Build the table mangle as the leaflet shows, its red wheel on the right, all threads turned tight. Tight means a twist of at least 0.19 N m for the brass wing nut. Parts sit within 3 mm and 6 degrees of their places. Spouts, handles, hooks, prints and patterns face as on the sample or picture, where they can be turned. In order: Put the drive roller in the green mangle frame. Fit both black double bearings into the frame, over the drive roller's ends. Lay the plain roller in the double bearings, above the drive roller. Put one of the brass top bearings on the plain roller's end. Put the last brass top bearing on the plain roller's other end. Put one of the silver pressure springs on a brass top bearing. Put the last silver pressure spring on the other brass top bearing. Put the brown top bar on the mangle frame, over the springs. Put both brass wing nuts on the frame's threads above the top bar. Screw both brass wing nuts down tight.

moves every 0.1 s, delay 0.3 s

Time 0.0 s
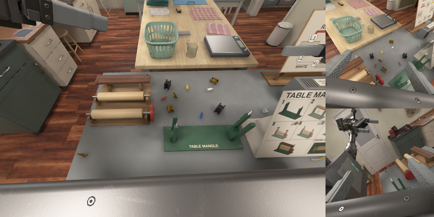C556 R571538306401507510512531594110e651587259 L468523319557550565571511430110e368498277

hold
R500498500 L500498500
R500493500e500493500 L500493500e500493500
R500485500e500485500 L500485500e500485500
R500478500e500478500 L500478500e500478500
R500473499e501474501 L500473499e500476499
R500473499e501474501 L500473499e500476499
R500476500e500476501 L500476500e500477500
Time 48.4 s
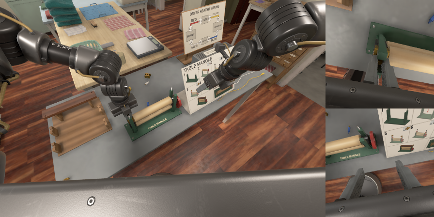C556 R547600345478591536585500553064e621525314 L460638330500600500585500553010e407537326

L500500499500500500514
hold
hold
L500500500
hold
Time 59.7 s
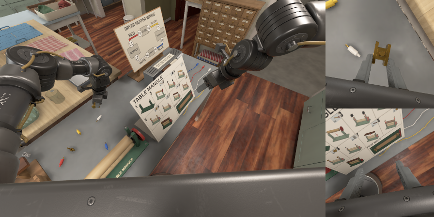C556 R547600345478591536585500553064e621525314 L402658366459591497492499600030e408561326

L541464462499514499500e515454501
L542465462499514500500e520456501
L542466461499514500500e528457501
L543467461500513500500e534463501
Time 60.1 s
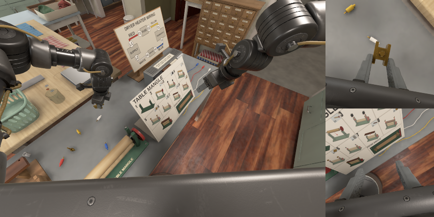C556 R547600345478591536585500553064e621525314 L417642352461592505511499599030e403543325

L543468461500514500500e543457498
L544470461500514501500e549461497
L544472461499514502500e552467496
L547476460499514502500e560472493
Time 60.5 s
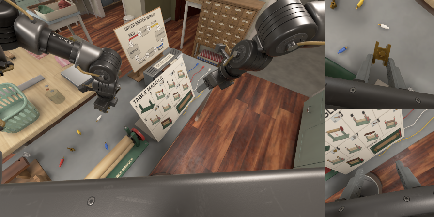C556 R547600345478591536585500553064e621525314 L434629337463592513530499595030e413527326

L547482459500514502500e570471488
L545491460500513502500e573481486
L541499464500511501500e565494487
L531504474500508501500e549502491
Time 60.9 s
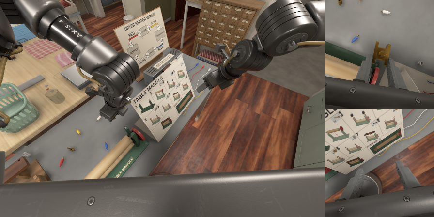C556 R547600345478591536585500553064e621525314 L451618322465591520548499588030e433513324

L519504484500505501500
L508503492
hold
hold
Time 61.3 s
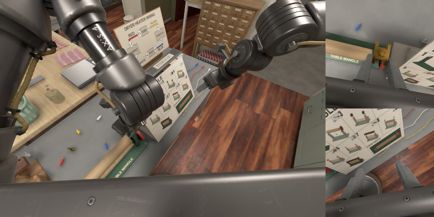C556 R547600345477590536585500552064e621525314 L465618309466590526560500580030e458508319

hold
hold
L501501500
L501504500
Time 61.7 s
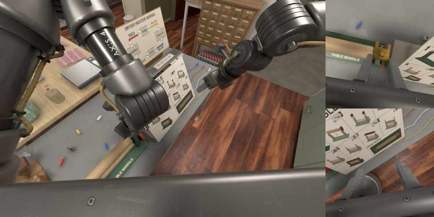C556 R547600345478591536585500553064e621525314 L467618307466591526561500579030e463509317

L500509499
L500513499500501500500
L501515499
L501517499
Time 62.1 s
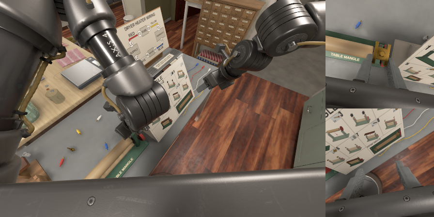C556 R547600345478591536585500553064e621525314 L467619308466590526561500579030e463510318

L501519500
L500521500
L500523500
L500524499
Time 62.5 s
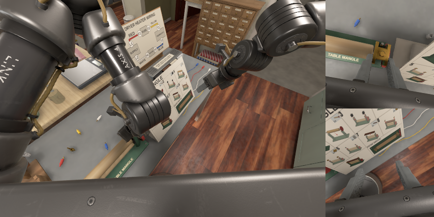C556 R547600345478591536585500553064e621525314 L467626307466591526561500579030e466516320

L500522499
L500517500
L500511500
L500505499
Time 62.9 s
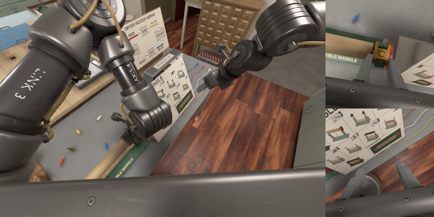C556 R547600345478591536585500553064e621525314 L467636307466591526561500579030e469526322

L500501500
L500500500
hold
hold
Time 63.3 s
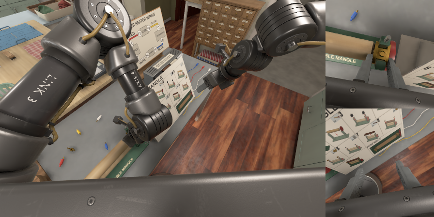C556 R547600345478591536585500553064e621525314 L467640307466591526561500579030e470532323

L500500500500500500511
hold
hold
hold
L500498499
